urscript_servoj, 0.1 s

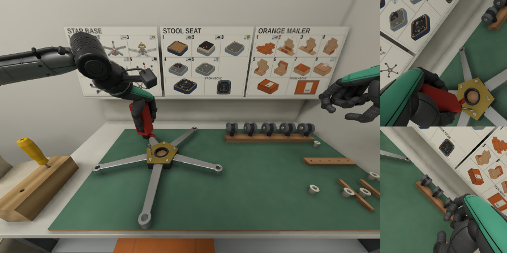R joints 118 87 -70 112 95 -86 16, 464 -358 284, 0 0 -100, 98 21 0, 11, tips 17 29 107, 18 65 107, 6 44 74, -10 40 66, -22 39 60. L joints 129 53 -97 111 82 -72 41, 547 144 218, 2 8 -100, -95 31 0, 36, tips 14 -20 124, 21 -71 125, 4 -71 125, -12 -71 121, -28 -69 109. Torso joints 170. Base. Head 0 20. Camera 193 1 432, 84 0 -54, 0 -100 0
servoj([2.0542, 1.5112, -1.2217, 1.9631, 1.6583, -1.5047, 0.2776]) # right
rq_move(227) # right
set_thumb([0.017, 0.029, 0.107]) # right
set_index([0.018, 0.065, 0.107]) # right
set_middle([0.006, 0.044, 0.074]) # right
set_ring([-0.010, 0.040, 0.066]) # right
set_little([-0.022, 0.039, 0.060]) # right
servoj([2.2497, 0.9233, -1.6980, 1.9391, 1.4331, -1.2546, 0.7241]) # left
rq_move(160) # left
set_thumb([0.014, -0.020, 0.124]) # left
set_index([0.021, -0.071, 0.125]) # left
set_middle([0.004, -0.071, 0.125]) # left
set_ring([-0.012, -0.071, 0.121]) # left
set_little([-0.028, -0.069, 0.109]) # left
set_torso([0.170])
set_base([0.000, 0.000, 0.0000])
set_head([0.0015, 0.3519])

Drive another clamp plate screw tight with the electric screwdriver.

servoj([2.0540, 1.5123, -1.2220, 1.9637, 1.6582, -1.5037, 0.2770]) # right
rq_move(226) # right
set_thumb([0.017, 0.028, 0.107]) # right
set_little([-0.021, 0.040, 0.059]) # right
servoj([2.2452, 0.9435, -1.6940, 1.9656, 1.4402, -1.2538, 0.7076]) # left
rq_move(201) # left
set_thumb([0.019, -0.064, 0.106]) # left
set_index([0.021, -0.048, 0.117]) # left
set_middle([0.004, -0.060, 0.121]) # left
set_ring([-0.012, -0.062, 0.118]) # left
